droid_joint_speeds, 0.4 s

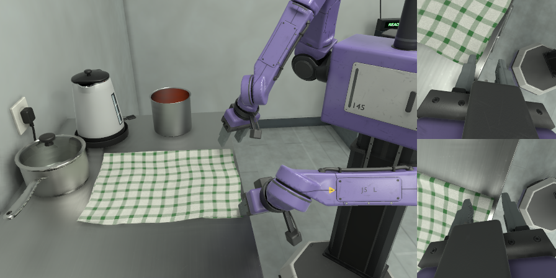R joints 164 -13 -5 135 -11 -39 135, 353 -345 963, -6 -43 -90, -95 30 -9, 51. L joints 80 3 95 54 -39 -84 -53, 533 -136 930, -26 -60 -76, -87 49 -8, 36. Torso joints 742. Camera 1044 199 1478, -63 -58 -51, -67 74 -2

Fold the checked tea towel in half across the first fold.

[-0.02, 0.00, -0.01, 0.00, -0.01, 0.02, 0.00, 0.45, 0.05, -0.37, 0.12, -0.44, -0.01, -0.15, 0.04, 0.61, 0.004]
